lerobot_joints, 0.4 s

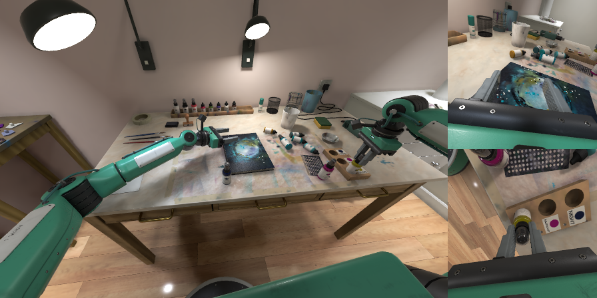R joints 119 94 -111 103 -90 98 115, 432 -613 91, 0 1 -100, 96 -27 0, 22. L joints 69 17 -78 79 121 -18 128, 697 -163 88, 27 -95 -17, -96 -28 2, 72. Torso joints 479. Base. Camera 137 -19 498, 74 -15 -66, -20 -98 0
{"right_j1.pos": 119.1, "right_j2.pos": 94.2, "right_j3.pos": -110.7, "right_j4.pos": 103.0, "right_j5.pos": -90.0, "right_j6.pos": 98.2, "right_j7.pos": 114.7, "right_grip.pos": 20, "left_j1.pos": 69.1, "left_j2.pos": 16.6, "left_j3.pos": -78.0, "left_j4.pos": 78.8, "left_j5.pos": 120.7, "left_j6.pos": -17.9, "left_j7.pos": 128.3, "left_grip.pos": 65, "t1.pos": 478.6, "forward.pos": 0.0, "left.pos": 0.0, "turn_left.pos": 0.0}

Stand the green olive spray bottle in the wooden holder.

{"right_j1.pos": 118.6, "right_j2.pos": 94.3, "right_j3.pos": -111.0, "right_j4.pos": 103.0, "right_j5.pos": -90.1, "right_j6.pos": 97.5, "right_j7.pos": 114.6, "right_grip.pos": 0, "left_j1.pos": 69.2, "left_j2.pos": 16.6, "left_j3.pos": -78.1, "left_j4.pos": 78.8, "left_j5.pos": 120.7, "left_j6.pos": -17.9, "left_j7.pos": 128.4, "left_grip.pos": 65, "t1.pos": 478.3, "forward.pos": -0.2, "left.pos": -0.1, "turn_left.pos": 0.0}
